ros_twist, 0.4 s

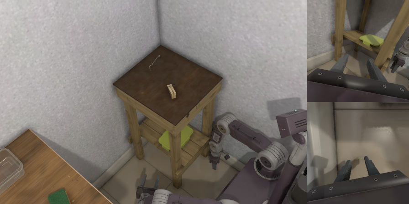R 386 -249 59, -6 -2 -100, -24 97 0, 42. L 553 169 304, 51 -81 -31, -85 -53 0, 60. Camera -143 733 2053, 47 -43 -77, -74 -66 -8

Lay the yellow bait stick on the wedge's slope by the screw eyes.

right_twist: {linear: {x: 0.009, y: -0.007, z: -0.064}, angular: {x: 0.00, y: -0.03, z: -0.11}}
right_gripper: {position: 0.042}
left_twist: {linear: {x: 0.000, y: 0.000, z: 0.000}, angular: {x: 0.00, y: 0.00, z: 0.00}}
left_gripper: {position: 0.060}
